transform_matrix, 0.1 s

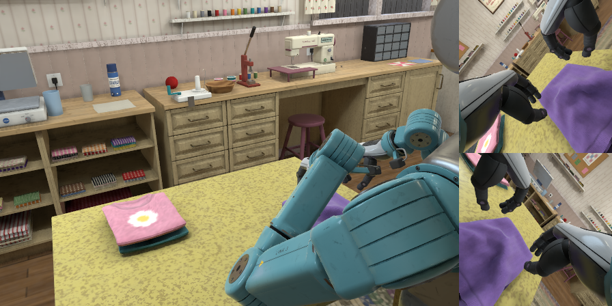R 495 -106 107, 21 0 -98, 94 28 20, 24, tips 15 27 124, 21 66 125, 4 66 125. L 496 33 106, 21 0 -98, -94 27 -20, 24, tips 15 -27 124, 21 -66 125, 4 -66 125. Base. Camera -118 534 547, 83 -40 -38, -45 -89 -5
right matrix: -0.273 0.939 0.209 0.495 0.960 0.279 0.000 -0.106 -0.058 0.201 -0.978 0.107; gripper: 0.024; thumb: 0.015 0.027 0.124; index: 0.021 0.066 0.125; middle: 0.004 0.066 0.125
left matrix: -0.266 -0.941 0.210 0.496 -0.962 0.272 0.000 0.033 -0.057 -0.202 -0.978 0.106; gripper: 0.024; thumb: 0.015 -0.027 0.124; index: 0.021 -0.066 0.125; middle: 0.004 -0.066 0.125
base: 0.000 0.000 0.000

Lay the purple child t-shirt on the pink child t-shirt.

right matrix: -0.273 0.939 0.210 0.494 0.960 0.279 0.001 -0.106 -0.058 0.202 -0.978 0.108; middle: 0.004 0.067 0.125
left matrix: -0.266 -0.941 0.211 0.495 -0.962 0.272 0.000 0.033 -0.058 -0.203 -0.977 0.107; middle: 0.004 -0.067 0.125
base: 0.024 0.001 0.000
